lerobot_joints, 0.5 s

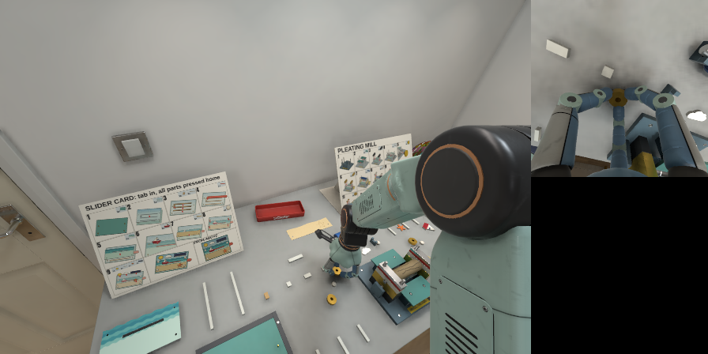R joints 10 20 120 3 29 64, 384 -71 21, 1 0 -100, 24 -97 1, 21, tips 0 -20 146, 16 8 145, -16 8 145. Torso joints 227. Base. Camera 62 202 668, 79 -8 -60, -10 -100 0
{"j1.pos": 9.7, "j2.pos": 20.5, "j3.pos": 120.5, "j4.pos": 3.1, "j5.pos": 29.0, "j6.pos": 63.8, "grip.pos": 15, "thumb_x.pos": 0.0, "thumb_y.pos": -20.2, "thumb_z.pos": 145.9, "index_x.pos": 15.6, "index_y.pos": 7.7, "index_z.pos": 145.5, "middle_x.pos": -15.8, "middle_y.pos": 7.8, "middle_z.pos": 145.5, "t1.pos": 226.5, "forward.pos": 0.0, "left.pos": 0.0, "turn_left.pos": 0.0}

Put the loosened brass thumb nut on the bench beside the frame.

{"j1.pos": 9.7, "j2.pos": 21.3, "j3.pos": 120.5, "j4.pos": 3.3, "j5.pos": 28.0, "j6.pos": 63.7, "grip.pos": 4, "thumb_x.pos": 0.0, "thumb_y.pos": -7.7, "thumb_z.pos": 140.0, "index_x.pos": 3.8, "index_y.pos": -2.7, "index_z.pos": 138.1, "middle_x.pos": -5.5, "middle_y.pos": -1.6, "middle_z.pos": 139.0, "t1.pos": 226.5, "forward.pos": 0.0, "left.pos": 0.1, "turn_left.pos": 0.0}
